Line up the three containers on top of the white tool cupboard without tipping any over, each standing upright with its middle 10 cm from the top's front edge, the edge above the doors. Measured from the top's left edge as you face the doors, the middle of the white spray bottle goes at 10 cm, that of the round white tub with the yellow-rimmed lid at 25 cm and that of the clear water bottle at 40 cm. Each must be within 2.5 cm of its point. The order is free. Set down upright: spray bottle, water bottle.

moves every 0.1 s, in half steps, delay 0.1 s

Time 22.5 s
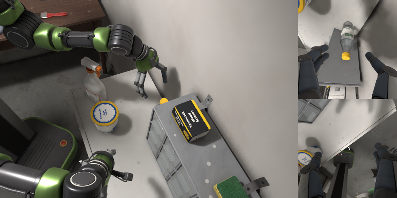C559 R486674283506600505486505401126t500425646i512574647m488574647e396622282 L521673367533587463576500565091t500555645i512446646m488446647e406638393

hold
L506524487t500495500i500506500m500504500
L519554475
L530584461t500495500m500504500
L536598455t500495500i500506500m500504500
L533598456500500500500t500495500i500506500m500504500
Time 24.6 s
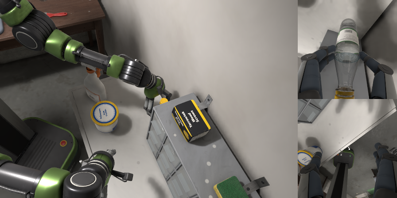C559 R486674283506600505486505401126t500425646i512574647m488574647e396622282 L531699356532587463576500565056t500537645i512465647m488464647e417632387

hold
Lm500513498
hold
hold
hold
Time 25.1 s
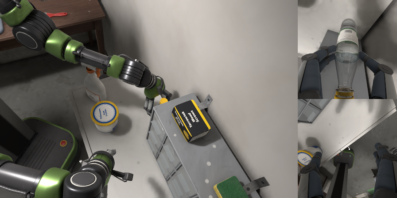C559 R486674283506600505486505401126t500425646i512574647m488574647e396622282 L531699356532587463576500565052t500535645i512466646m488466646e417632387

hold
hold
L497494501
hold
hold
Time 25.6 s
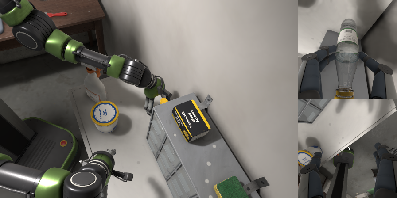C559 R486674283506600505486505401126t500425646i512574647m488574647e396622282 L531699356532587463576500565052t500535645i512466646m488466646e417632387

hold
L496478499
L492462497
L477442494
L453436489
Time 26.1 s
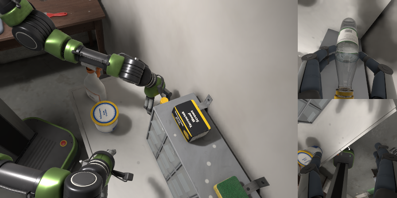C559 R486674283506600505486505401126t500425646i512574647m488574647e396622282 L531696356532587463576500566052t500535645i512466646m488466646e417633388

L418444479500496500500
L391460468500492500500
L377476451500490500500
L377486432500488500500
L388492410500486500500
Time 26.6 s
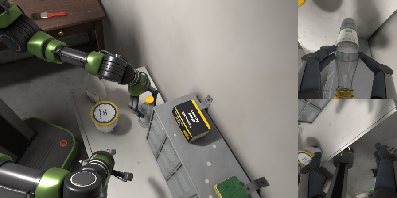C559 R486674283506600505486505401126t500425646i512574647m488574647e396622282 L514688350534587464573500568052t500535645i512466646m488466646e402639389

L402496396500486500500
L412498389500486500500
L421502388500488500500
L433514398500490500500
L443524412498492499500
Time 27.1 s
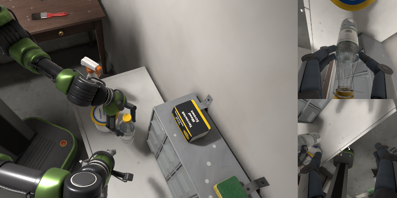C559 R486674283506600505486505401126t500425646i512574647m488574647e396622282 L496688329537587468566499575052t500535645i512466646m488466646e393641386

L457538437497494501500
L471546459
L484544480
L490538491500500500500
L494524498
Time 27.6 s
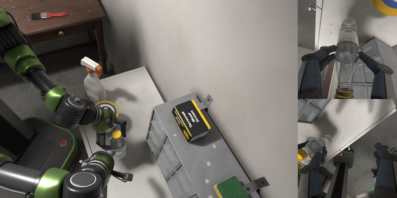C559 R486674283506600505486506401126t500425646i512574647m488574647e396622282 L489696318538587469563500577052t500535645i512466646m488466646e393640381

hold
hold
hold
hold
hold
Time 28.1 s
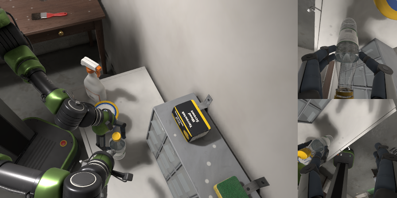C559 R486674283506600505486506401126t500425646i512574647m488574647e396622282 L489699318538587469564500577052t500535645i512466646m488466646e393640381

hold
L499500502
hold
hold
hold
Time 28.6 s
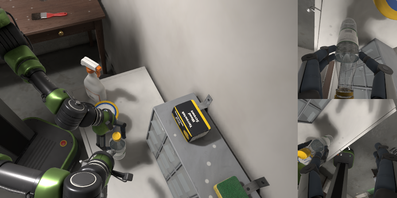C559 R486674283506600505486506401126t500425646i512574647m488574647e396622282 L489699318538587469564500577052t500535645i512466646m488466646e393640381

Lt500492499i500507499m500506499
Lt500501500i500501500m500501500
L498498499t500502500i500498500m500498500
Lt500502500i500497500m500497500
Lt500503500i500496500m500496500
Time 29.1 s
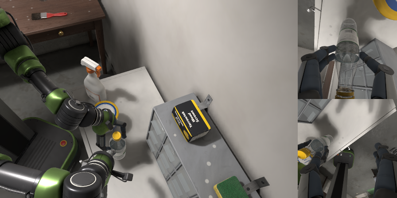C559 R486674283506600505486506401126t500425646i512574647m488574647e396622282 L489699318538587469564500577056t500538645i512465647m488464646e393640381

Lt500507500i500491500m500492500
Lt500514500i500487500m500488500
Li500489500
Lt500507500
Lt500501500
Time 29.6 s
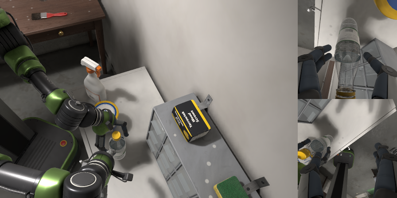C559 R486674283506600505486506401126t500425646i512574647m488574647e396622282 L489699318538587469564500577081t500550645i512452647m488452646e393640381

Lm500499500
L499498502
L499496502
hold
hold
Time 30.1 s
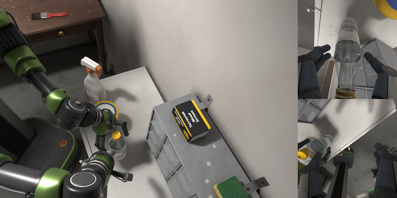C559 R486674283506600505486506401126t500425646i512574647m488574647e396622282 L489699318538587469564500577082t500550645i512451647m488451646e393640381

hold
hold
L489476509
L477452518
L462420532
L449398540
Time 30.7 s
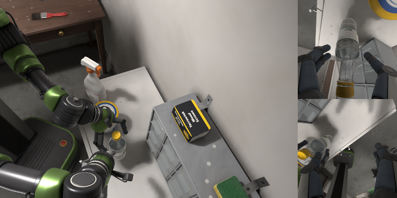C559 R486674283506600505486506401126t500425646i512574647m488574647e396622282 L487695320538587469564500577082t500550645i512451647m488451646e392640382

L437386549
L432382553
L427392556
L424406557
L431430551
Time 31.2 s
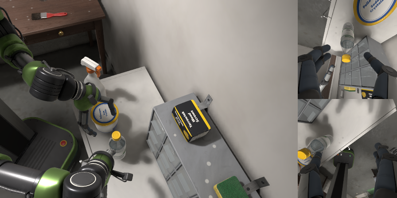C559 R486674283506600505486506401126t500425646i512574647m488574647e396622282 L475673329538587469564500577082t500550645i512451647m488451646e383643391

L439452543
L459474529
hold
hold
hold
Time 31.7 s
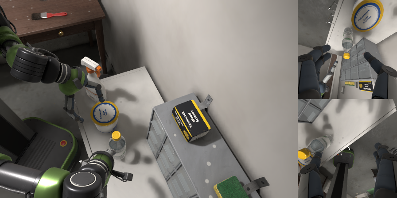C559 R486674283506600505486506401126t500425646i512574647m488574647e396622282 L466666336538587469564500577082t500550645i512451647m488451646e375644398

L497498501
hold
hold
hold
hold
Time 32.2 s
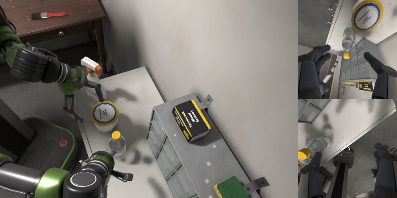C559 R486674283506600505486506401126t500425646i512574647m488574647e396622282 L466665336538587469564500577082t500550645i512451647m488451646e375644398

hold
hold
hold
hold
